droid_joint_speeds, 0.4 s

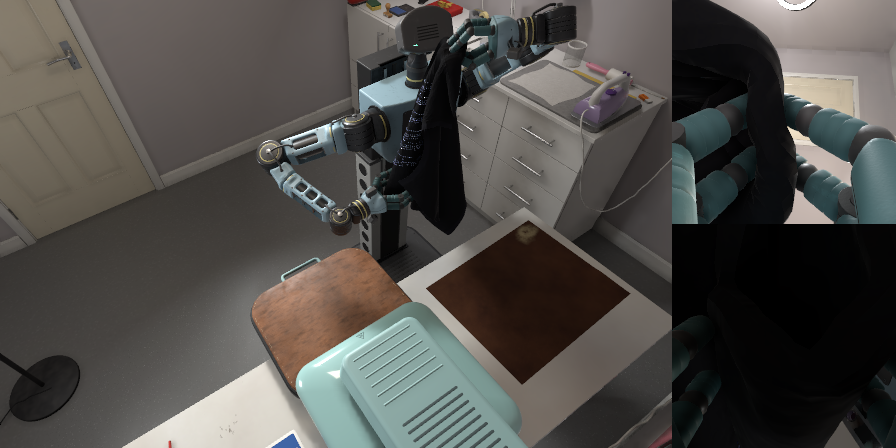R joints 106 120 -127 132 -13 75 -13, 254 -207 1086, 0 100 10, -100 0 0, 77, tips 19 -46 131, 19 48 131, -19 49 131, -19 -48 131. L joints 137 5 -95 47 23 81 -58, 317 -130 1517, -56 -81 -14, -8 -12 99, 1, tips 18 0 128, 19 -16 129, -19 -18 130, -19 0 128. Torso joints 695. Camera 995 -825 1991, -59 31 -74, 53 85 -7

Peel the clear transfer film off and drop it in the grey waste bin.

[0.00, 0.00, 0.00, 0.00, 0.00, 0.00, 0.00, 0.43, 0.000, 0.016, 0.000, 0.000, -0.013, 0.000, 0.000, -0.013, 0.000, 0.000, 0.014, 0.000, 0.00, 0.00, 0.00, 0.00, 0.00, 0.00, 0.00, 1.00, 0.000, 0.000, 0.000, 0.000, 0.000, 0.000, 0.000, 0.000, 0.000, 0.000, 0.000, 0.000, 0.000]
